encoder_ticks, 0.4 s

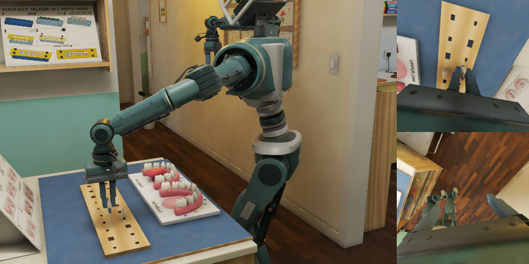R joints -5 116 23 119 -60 92 -144, 335 -345 1165, 0 0 -100, 0 -100 0, 110. L joints 56 92 -82 70 -78 65 -72, 301 671 885, 1 -1 -100, 73 68 0, 13. Torso joints 441. Base. Camera -327 1579 1371, 35 -90 -26, -93 -36 -2
1988,3363,2311,3400,1370,3090,406,110,2680,3098,1113,2842,1158,2790,1227,13,441,0,0,2048

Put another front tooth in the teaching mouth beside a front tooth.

1987,3363,2310,3400,1369,3089,406,110,2712,3275,1040,3198,1082,2728,1369,9,442,0,0,2048
